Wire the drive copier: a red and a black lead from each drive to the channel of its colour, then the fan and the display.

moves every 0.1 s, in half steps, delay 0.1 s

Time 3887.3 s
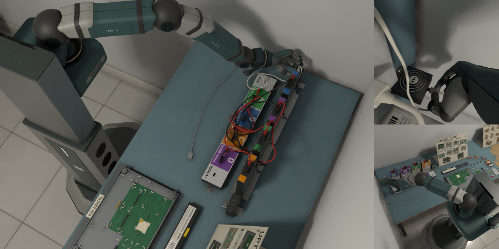C563 R579836467574545450558495581001t517535606i518557609m507545565e466745463

Rt501506497i501493496m500500498
hold
Rt501507497i501492496
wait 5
R501500502
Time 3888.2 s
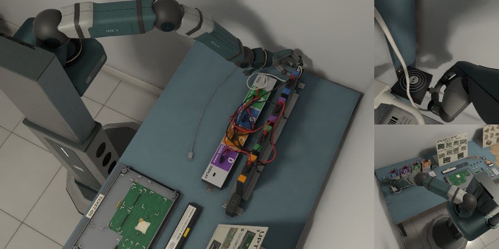C563 R579836467574545450558495581001t517535606i518557608m507545563e466745463

hold
R502500499t501506497
Rt501504498i501495497
R500502500t501503499
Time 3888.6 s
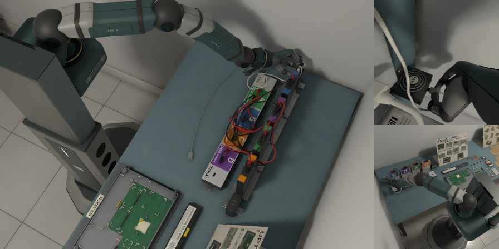C563 R579836467574545450558495581001t517535606i518557608m507545563e466745463

Rm500500501
R499502498
R499502498t501505498
Ri501494497
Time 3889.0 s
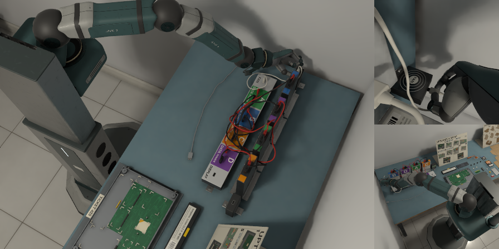C563 R579836467574545450558495581001t517535606i518557608m507545564e466745463

Rt501506497i501493496m500500499
Rt501507497
Ri502492496
hold
hold
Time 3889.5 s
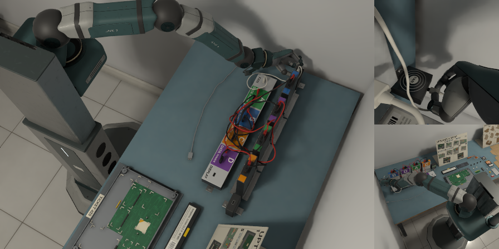C563 R579836467574545450558495581001t517535606i519557608m507545563e466745463

R499500498
hold
R498502501
hold
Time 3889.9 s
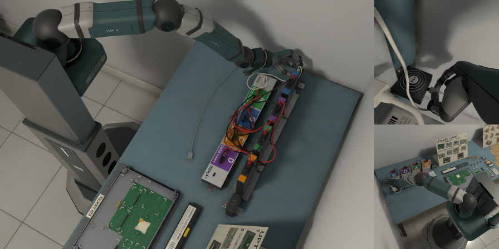C563 R579836467574545450558495581001t518535606i519557608m507545563e466745463

hold
hold
R499502498
R499504498
hold
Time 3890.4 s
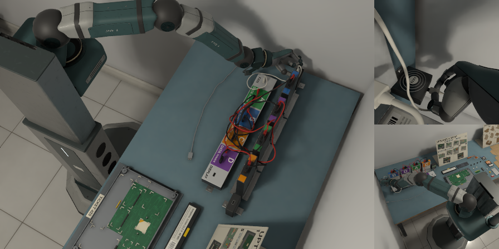C563 R579836467574545450558495581001t518535606i519557609m507545563e466745463

hold
hold
hold
R500500500
R500496500
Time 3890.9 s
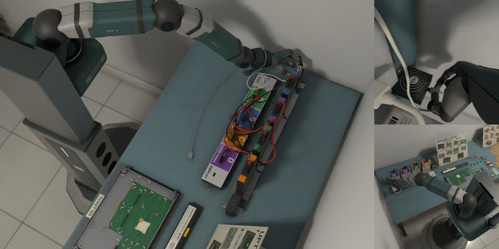C563 R579836467574545450558495581001t517535606i519557609m507545563e466745463

R500494500
R500492500t501506498
Rt501504499i500495497
Rt501503499m500500501
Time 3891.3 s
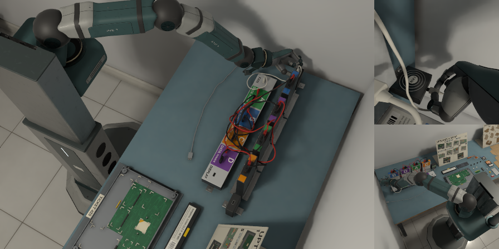C563 R579835467574545450558495581001t518535606i519557608m507545563e466744463

hold
Rm500500502
hold
R502498499501500502500
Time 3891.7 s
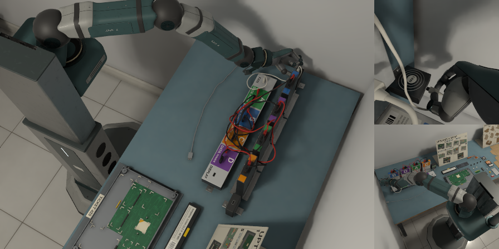C563 R579835467574545450558495581001t518534607i519557608m507545564e466744463

R503496500504502505500
R503496500504502505500
R502498499501500504500
R502502499500500503500
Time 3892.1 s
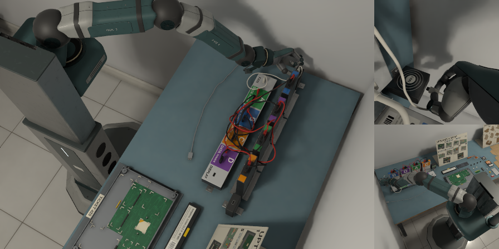C563 R579835467572548450559496581001t518534607i519557608m507545565e466743463

hold
R500504500
hold
hold
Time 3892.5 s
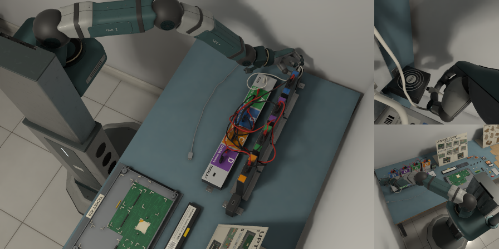C563 R580836467572549450559496581001t518534607i519557608m507545565e466743463

hold
R500498500499500498500
R500494500499500496500
R500496500499500496500
R500498500498500497500
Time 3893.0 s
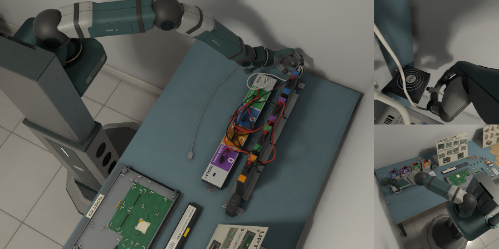C563 R580835467573547450558495581001t518534607i519557608m507545565e466743463

R500502500
hold
R501502502500500500500
R500504500
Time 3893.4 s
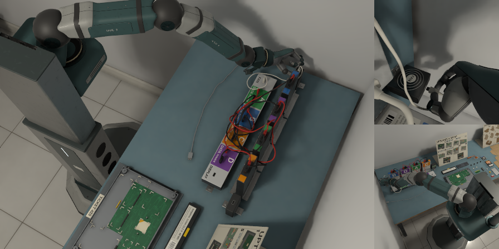C563 R580835467573546450558496581001t518534607i519557608m507545565e466744463

hold
hold
hold
hold
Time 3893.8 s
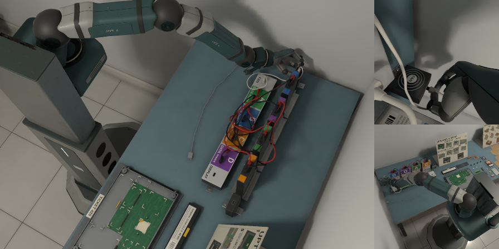C563 R580836467573546450558496581001t518534607i519557608m507545565e466744463

hold
R500502500
Rt499504498i500496498
R500502500
R503502500
